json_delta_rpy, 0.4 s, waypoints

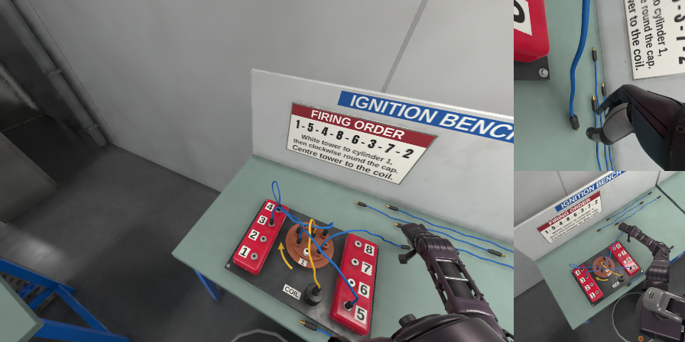R 315 -623 890, -9 -50 -86, 98 -19 0, 15, tips 13 20 104, 13 59 105, 5 37 62, -8 34 55, -18 33 50. Base. Camera 128 -21 1568, 68 -15 -71, -22 -98 0

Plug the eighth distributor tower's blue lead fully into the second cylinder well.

{"arm": {"position": {"x": -0.4, "y": -6.0, "z": -51.6}, "rotation": {"roll": -1.1, "pitch": 0.3, "yaw": 0.0}, "grip": 0.17, "thumb": {"thumb_x": 0.2, "thumb_y": 1.0, "thumb_z": 0.7}, "index": {"index_x": 0.3, "index_y": -0.7, "index_z": 0.7}, "middle": {"middle_x": 0.0, "middle_y": 0.0, "middle_z": 1.0}, "ring": {"ring_x": -1.0, "ring_y": 0.0, "ring_z": 0.0}, "little": {"little_x": 0.2, "little_y": 0.1, "little_z": -0.7}}}
